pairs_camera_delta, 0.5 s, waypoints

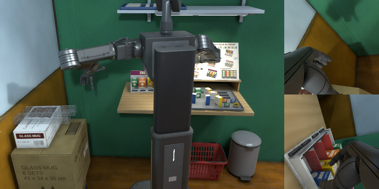R 150 -139 2040, -14 59 79, -99 -2 -16, 20, tips 13 16 104, 13 62 105, 5 36 58, -8 34 51, -18 33 46. L -350 -58 1691, 1 92 40, 60 31 -73, 81, tips 13 10 103, 18 -89 104, 3 -90 105, -11 -90 102, -24 -88 86. Base. Camera 802, 0 -92 -40

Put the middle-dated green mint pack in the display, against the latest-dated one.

R: position x=+94 y=+76 z=-173 rotation rx=+0.4 ry=-17.4 rz=-10.9 grip=+1 thumb thumb_x=+0 thumb_y=+0 thumb_z=+0 index index_x=+0 index_y=-1 index_z=+0 middle middle_x=+0 middle_y=+1 middle_z=+4 ring ring_x=+0 ring_y=+0 ring_z=+5 little little_x=+0 little_y=-1 little_z=+4 | L: position x=+0 y=+0 z=+0 rotation rx=+0.0 ry=-0.1 rz=+0.1 | base forward=+0 left=+0 turn_left=+0.0
